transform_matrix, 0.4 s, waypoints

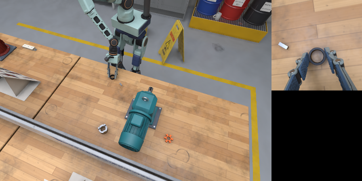R 449 136 26, 41 13 -90, 31 -95 1, 44. Base. Camera 979 695 1018, -44 -27 -86, -53 85 0
matrix: 0.855 0.312 0.415 0.449 0.285 -0.950 0.129 0.136 0.434 0.008 -0.901 0.026; gripper: 0.044
base: 0.000 0.000 0.000

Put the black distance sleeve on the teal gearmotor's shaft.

matrix: 0.821 0.348 0.454 0.447 0.328 -0.937 0.125 0.147 0.468 0.046 -0.882 0.052; gripper: 0.032
